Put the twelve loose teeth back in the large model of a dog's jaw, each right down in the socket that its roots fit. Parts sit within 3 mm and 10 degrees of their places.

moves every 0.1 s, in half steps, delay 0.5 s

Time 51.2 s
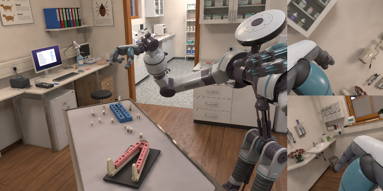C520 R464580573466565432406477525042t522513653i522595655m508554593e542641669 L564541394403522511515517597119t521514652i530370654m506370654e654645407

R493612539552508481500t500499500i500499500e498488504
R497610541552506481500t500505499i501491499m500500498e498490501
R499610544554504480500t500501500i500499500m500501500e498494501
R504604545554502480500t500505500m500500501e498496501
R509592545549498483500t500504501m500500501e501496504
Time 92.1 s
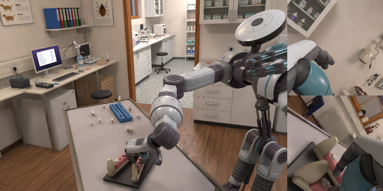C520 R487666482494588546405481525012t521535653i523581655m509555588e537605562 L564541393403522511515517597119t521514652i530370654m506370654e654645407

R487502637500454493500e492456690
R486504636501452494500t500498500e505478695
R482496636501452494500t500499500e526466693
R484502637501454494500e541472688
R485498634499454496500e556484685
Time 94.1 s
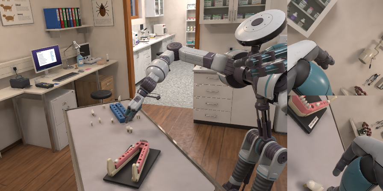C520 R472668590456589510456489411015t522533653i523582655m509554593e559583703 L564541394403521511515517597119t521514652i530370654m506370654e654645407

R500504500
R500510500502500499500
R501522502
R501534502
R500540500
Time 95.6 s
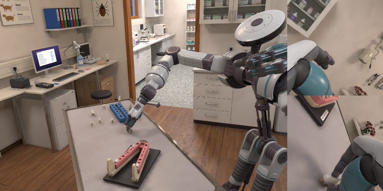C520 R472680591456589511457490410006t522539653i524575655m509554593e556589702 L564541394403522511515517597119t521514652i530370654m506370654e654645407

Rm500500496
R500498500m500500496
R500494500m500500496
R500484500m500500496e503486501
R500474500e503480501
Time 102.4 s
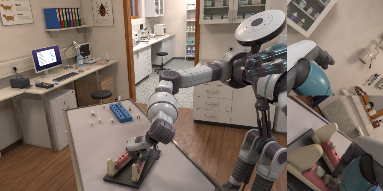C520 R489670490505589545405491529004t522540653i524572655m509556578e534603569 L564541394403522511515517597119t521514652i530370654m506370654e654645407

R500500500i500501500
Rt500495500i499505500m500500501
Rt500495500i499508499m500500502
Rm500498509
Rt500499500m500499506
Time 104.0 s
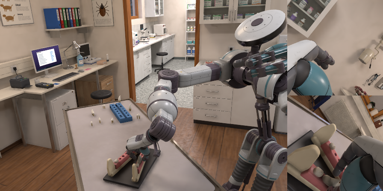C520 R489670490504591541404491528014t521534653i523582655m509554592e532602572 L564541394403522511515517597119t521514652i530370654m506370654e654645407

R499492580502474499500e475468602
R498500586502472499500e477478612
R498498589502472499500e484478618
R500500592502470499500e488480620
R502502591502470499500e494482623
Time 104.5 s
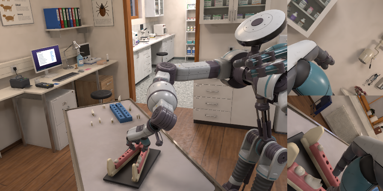C520 R489660497499590543402490519013t521534653i523582655m509554593e529591582 L564541394403521511515517597119t521514652i530370654m506370654e654645407

R502500591502470499500e501484623
R499496590500470500500e508484625
R500502592499470498500e513504632
R498502593499470498500e520512636
R497500594499470498500e531506634
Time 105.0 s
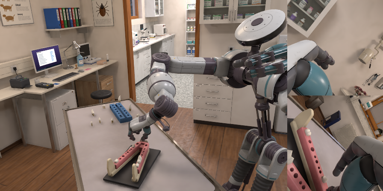C520 R489660523486589542401489490013t521534653i523582655m509554593e524583618 L564541394403522511515517597119t521514652i530370654m506370654e654645407

R498498593499470498500e541500634
R501500594500470500500e549502631
R501500594500470500500e558504630
R498502593499470498500e566508629
R497500594499470498500e575510628
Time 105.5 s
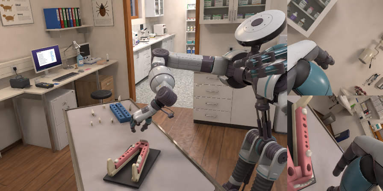C520 R488660544476589538407489465013t521534653i523582655m509554593e527583645 L564541394403521511515517597119t521514652i530370654m506370654e654645407

R498500593499470498500e581512619
R498502593499470498500e588514614
R497500594497470499500e595514607
R498500596497470499500e597516596
R499500595499470498500
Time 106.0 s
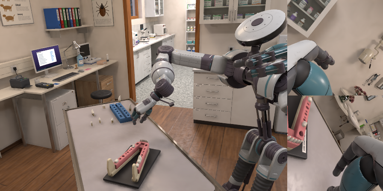C520 R488659568466589530420489440013t521534653i523582655m509554593e540584680 L564541394403521511515517597119t521514652i530370654m506370654e654645407

R498502593499470498500
R496500593499470498500
R494500591499470498500
R495500588499472498500
R495500585499474498500
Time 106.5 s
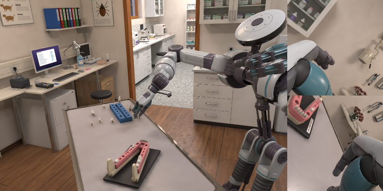C520 R488659595458589517442489419013t521534653i523582655m509554593e569588713 L564541394403521511515517597119t521514652i530370654m506370654e654645407

R495502585499472498500
R496504583499472498500
R495508578501474497500
R496518566501478497500
R496532551499484498500
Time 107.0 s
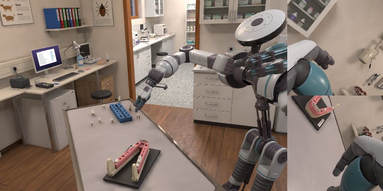C520 R487659616455589506464489407013t521534653i523582655m509554593e588593726 L564541394403521511515517597119t521514652i530370654m506370654e654645407

R498546536499490498500
R497550521501494497500
R498542511502496499500
R499526503
R500512500
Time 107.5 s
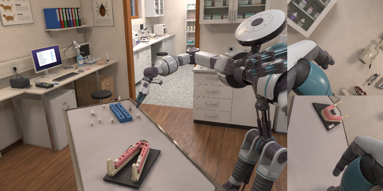C520 R487662637455589494488488401013t521534653i523582655m509554593e601599732 L564541394403521511515517597119t521514652i530370654m506370654e654645407

hold
hold
hold
hold
R500504500
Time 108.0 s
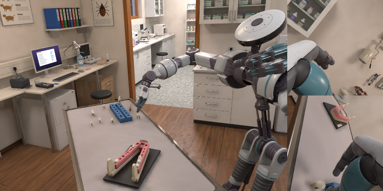C520 R486672641456590492493488401013t521534653i523582655m509554593e601600732 L564541394403522511515517597119t521514652i530370654m506370654e654645407

R500510500
R500520500
R498528501
R498530501
R500530500t500501500
R502522499t500504500i500496500
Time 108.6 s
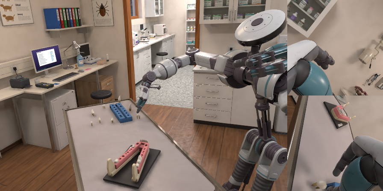C520 R486673641456590493493488401013t521534653i523582655m509554593e600600732 L564541394403522511515517597119t521514652i530370654m506370654e654645407

R500512500t500504500
R500504500t500504500i500496500
Rt500504500i501496500
Ri501496500
Rt500504500i501496500
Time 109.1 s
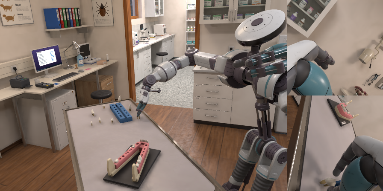C520 R486680641456590493493488401012t521535653i523581655m509554593e598600731 L564541394403522511515517597119t521514652i530370654m506370654e654645407

Rt500504500i500496500
Rt500504500i500496500
Rt500501499i500499499
Rt501504498i501495498m500500498
R500500500t501509497i502491497m500499496
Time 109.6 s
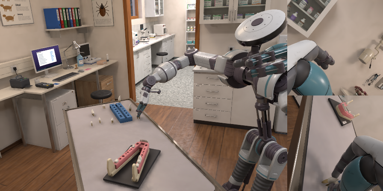C520 R486681641456590493493488401003t522541653i524574655m509554593e598600731 L564541394403522511515517597119t521514652i530370654m506370654e654645407

R500494500
R500484500m500500496
R500474500i501491497m500500496
R500466500t501509498m500500496
R500464500m500500496
R500468500
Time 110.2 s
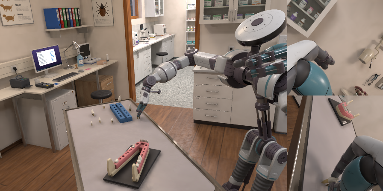C520 R486681641456590493493488401000t522543652i524573654m509554591e598600731 L564541394403522511515517597119t521514652i530370654m506370654e654645407

R500478500m500500496
R500490500
hold
Rm500501498
hold
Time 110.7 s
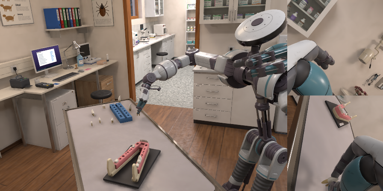C520 R486673641456590492493488401000t522544653i524572654m509554584e600600732 L564541394403522511515517597119t521514652i530370654m506370654e654645407

R499498498
R500490493m500501499
R500478486499496498500
R502456467499490498500
R503442447500486500500
R503448423500478500500e452474479
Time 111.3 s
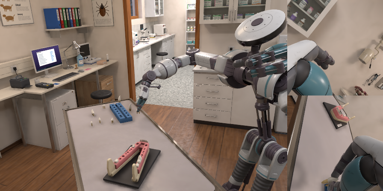C520 R486671641456590493493488401000t522544653i524572654m509555579e601600732 L564541394403522511515517597119t521514652i530370654m506370654e654645407

R503462401500472500500
R502480382500468500500
R504498371499466498500e404474445
R502500368497464499500e401476437
R502498368497462499500e401482430
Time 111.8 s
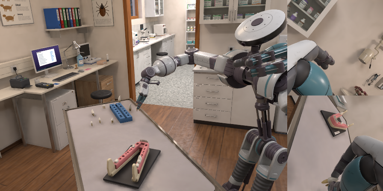C520 R487660630458590488503488401000t522544653i524572654m509556579e595597729 L564541394403522511515517597119t521514652i530370654m506370654e654645407

R505498366497462499500e404486423
R505500366498462501500e405490415
R505500366498462501500e407498406
R503502367499464498500e410506400
R502500365497464499500e414508392
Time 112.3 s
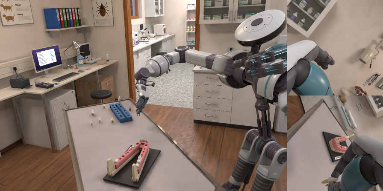C520 R488658596464590475534487407000t522544653i524572654m509556579e570590714 L564541394403522511515517597119t521514652i530370654m506370654e654645407

R502498365497464499500e418508384
R505500366498464501500e425514377
R505500366498464501500e432536372
R503498367498464501500e441538364
R503506370499464498500e448546356
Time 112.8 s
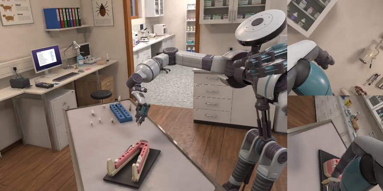C520 R490658564474590464561486422000t522544653i524572654m509556579e550589694 L564541394403522511515517597119t521514652i530370654m506370654e654645407

R501500378500466500500e460544360
R503506391500472500500e471534369
R502512411498478501500e482520391
R503520433498484501500e489516413
R503528462500490500500
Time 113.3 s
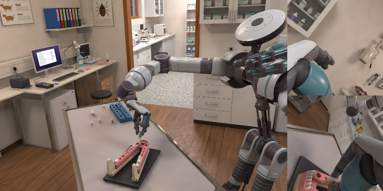C520 R491657524490589456585485450000t522544653i524572654m509556579e528597653 L564541394403522511515517597119t521514652i530370654m506370654e654645407

R500518478501494502500
hold
hold
hold
R500500500
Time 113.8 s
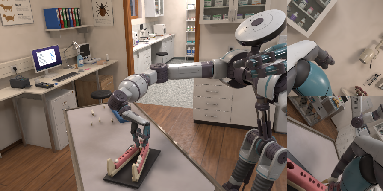C520 R492661503500589454593484467000t522544653i524572654m509556579e523604629 L564541393403522511515517597119t521514652i530370654m506370654e654645407

hold
R500504500
R500506500
R500508500
R502508499
R502512499500502500500
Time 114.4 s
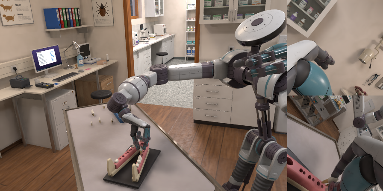C520 R492663502500589455594485469000t522544653i524572654m509556579e523605625 L564541394403522511515517597119t521514652i530370654m506370654e654645407

R500514500
R500516500
R500516500
R500516500
R500514500e501502497
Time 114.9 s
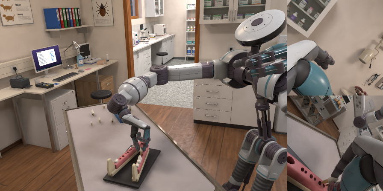C520 R492664502499589455594485469000t522544653i524572654m509556579e523606625 L564541394403522511515517597119t521514652i530370654m506370654e654645407

R500512500e501500497
R500508500e499500498
R500508500
hold
R498500501
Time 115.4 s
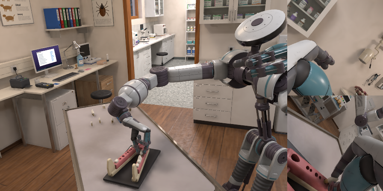C520 R492669502499589455593485468000t522544653i524572654m509556579e523608625 L564541394403522511515517597119t521514652i530370654m506370654e654645407

hold
hold
hold
R499498498502498499500t501507498i501494498
R499496498506498498500t500502499i500498499
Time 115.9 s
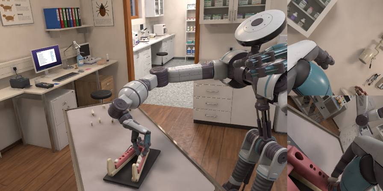C520 R492670502499589455593485468000t522544653i524572654m509556579e523609625 L564541394403522511515517597119t521514652i530370654m506370654e654645407

Rt500499500i500501500
R502498499504500499500
Rt500499500
Rt500499500i500501500
Rt500497500i499503500
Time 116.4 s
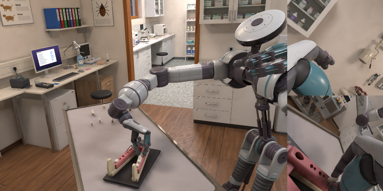C520 R492671502500589455594484468000t522544653i524572654m509556579e523609624 L564541394403522511515517597119t521514652i530370654m506370654e654645407

Rt500496500i499504500
R500498500t500496500m500499505
R498490504500502500500i500502500
R491478511500506500500m500499510
R482460527500516500500i500501500
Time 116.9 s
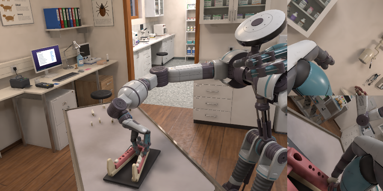C520 R492670502500591458593485468003t521542653i524574655m509556579e523608622 L564541394403522511515517597119t521514652i530370654m506370654e654645407

R472448544500526500500m500501505e504466565
R458456563500536500500m500500503e508466586
R447474578500544500500m499500503e514474599
R438494593502552499500e521482609
R430496599502558499500m500500502e526478613
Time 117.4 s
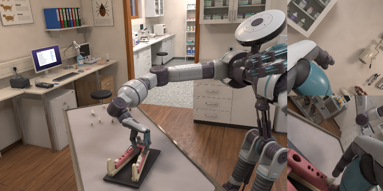C520 R491667503499591458592485465009t521537653i524579655m509554587e523605627 L564541394403522511515517597119t521514652i530370654m506370654e654645407

R427498603502562499500e531474605
R429502602502562499500e534474596
R426496601500562500500e534466586
R427502603502562499500e532462572
R425502602502562499500e531456559
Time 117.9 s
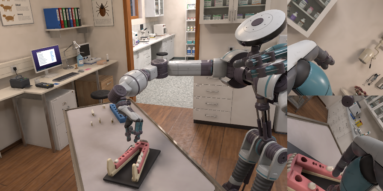C520 R479660520485591462575486436009t521537653i524579655m508554592e526599646 L564541394403521511515517597119t521514652i530370654m506370654e654645407

R423496601502562499500e528444544
R423500601502562496500e525436529
R425502600502562496500e519432514
R422498599501562497500e516436506
R422500602501562497500e510432490
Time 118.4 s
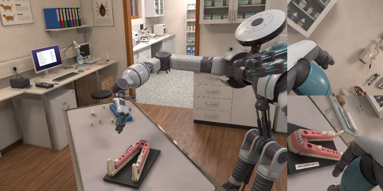C520 R457660550468592479523486404009t521537653i524579655m509554593e536589673 L564541394403522511515517597119t521514652i530370654m506370654e654645407

R422502602502562496500e503424469
R420496599501562497500e498414448
R421496597501562497500e495438450
R421498597502560499500e491486472
R425504592502556499500e487526492
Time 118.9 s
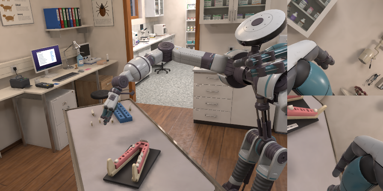C520 R437660578466594499467487406009t521537653i524579655m509554593e540573676 L564541394403522511515517597119t521514652i530370654m506370654e654645407

R432514588502552499500e484550499
R443530573502544499500e483562500
R455542555501534502500e484566499
R473558535503522501500e484566499
R484550518503512501500e491556501
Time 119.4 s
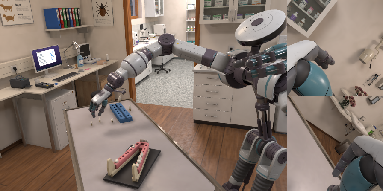C520 R417659604474595514423488438009t521537653i524579655m509554593e539566670 L564541393403522511515517597119t521514652i530370654m506370654e654645407

R494538509e494542502
R498522504502502503500e499528506
R498508501
hold
hold
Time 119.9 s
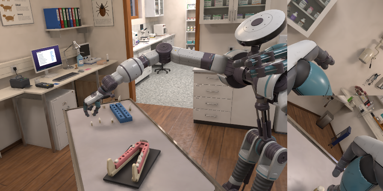C520 R406668619481596520408489463009t521537653i524579655m509554593e536580670 L564541394403522511515517597119t521514652i530370654m506370654e654645407

hold
hold
hold
R501504502
R501508502e501516504
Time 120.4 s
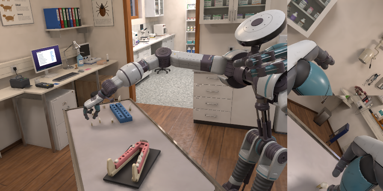C520 R405674620480596522407489465009t521537653i524579655m509554593e535587671 L564541394403522511515517597119t521514652i530370654m506370654e654645407

R500516500e501526504
R498524501500498500500e499526503
R500530500e497522499
R500528500t500501500i500499500
R499516498t500504500i500496500
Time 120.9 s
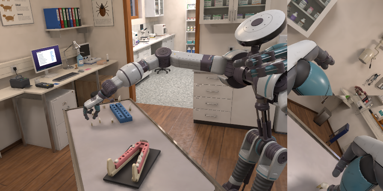C520 R406674620480596522407489465009t521537653i524579655m509554593e535588671 L564541394403522511515517597119t521514652i530370654m506370654e654645407

R500508500
R502504499t500504500i500496500
R500502500t500503500i500496500
Rt500503500i500496500
Rt500503500i500496500
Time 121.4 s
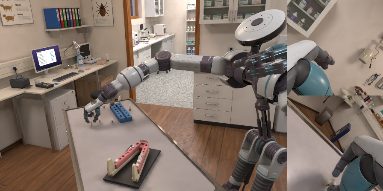C520 R405680620480596522407489465009t521538653i524579655m509554593e535592671 L564541394403522511515517597119t521514652i530370654m506370654e654645407

Rt500499500i500499500
Rt501503499i501496499m500500499
Rt501507498i501493498m500500496
Rt501510497i502491497
R500498500m500500496
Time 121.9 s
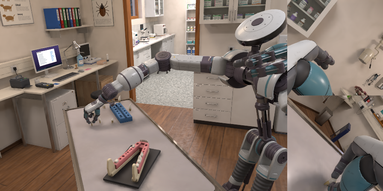C520 R405681620480596522407489465000t521543653i524573655m509554593e535593671 L564541394403522511515517597119t521514652i530370654m506370654e654645407

R500494500t501510497i502490497m500500496
R500484500m500500496
R500474500m500500496
R500466500m500500496
R500462500
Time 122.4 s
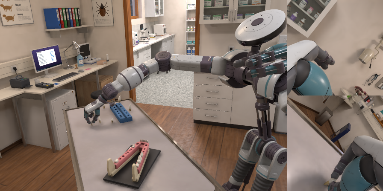C520 R405681620480596522407489465000t522544653i525571655m509554589e535593671 L564541394403522511515517597119t521514652i530370654m506370654e654645407

R500468500m500500496
R500478500
R500490500
Rm500502498
hold
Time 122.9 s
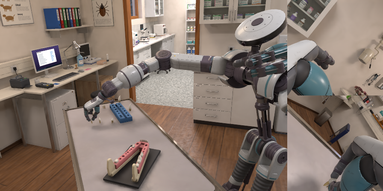C520 R405675620480596522407489465000t521544652i525571655m509554583e535591672 L564541394403522511515517597119t521514652i530370654m506370654e654645407

hold
R504490495500498500500e501488502
R511476488500492500500e506482508
R525454476498484501500e513476523
R537440462498474501500e521472531
R554448444498462501500e522478536
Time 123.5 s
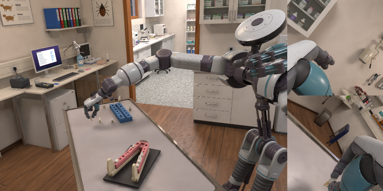C520 R405671620480596522407489465000t521544652i525571655m509556578e536589673 L564541394403522511515517597119t521514652i530370654m506370654e654645407

R567464428498450501500e523490537
R579486414497440499500e519508535
R584494406496436501500t503509498e516520530
R587504404494432499500e511536524
R589504403494432499500e502548513
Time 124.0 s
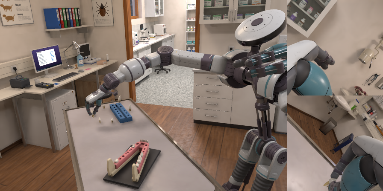C520 R413660612475595517416487448000t521544652i525571655m509556578e540583679 L564541394403521511515517597119t521514652i530370654m506370654e654645407

R589500403494432499500e497554502
R589502400496430498500e490558490
R586500400493430497500e478556471
R588506399495430496500e473552460
R585504398495430496500e468546447
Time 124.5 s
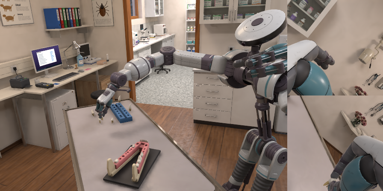C520 R432658589469595501452485413000t522544653i525571655m509556578e543586685 L564541394403522511515517597119t521514652i530370654m506370654e654645407

R585500398495430496500e464538433
R585502398495430493500e461532418
R587504397497432495500e459528405
R584502396497432495500e459524395
R583502398498432494500e460520385
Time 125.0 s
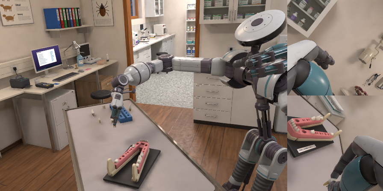C520 R456658563475595480512483402000t522545653i525571655m509556578e540599682 L564541394403522511515517597119t521514652i530370654m506370654e654645407

R578506405500436493500e465516381
R569506414499444496500e474512387
R556512430501456497500e484512402
R546526447501466497500e489516420
R528526466501478497500
